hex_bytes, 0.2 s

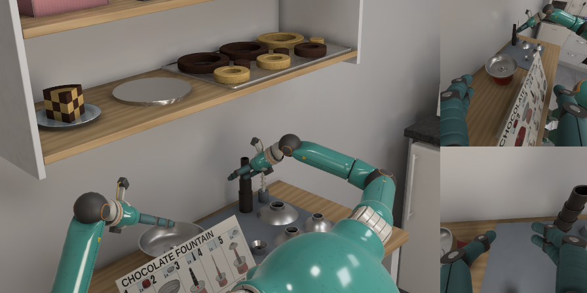R 29 916 1863, -69 61 39, 62 21 76, 57, tips 0 -37 145, 12 37 146, -12 37 146. L -219 749 1304, 30 56 77, 93 0 -36, 126, tips 0 75 145, 12 -74 147, -12 -74 147. Base. Camera 2002, -1 40 92, 100 4 0

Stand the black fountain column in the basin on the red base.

8CDA207D57A37FD70C8B3800800800800800800800800800800800800800800800000800800800800800800800800800800800800
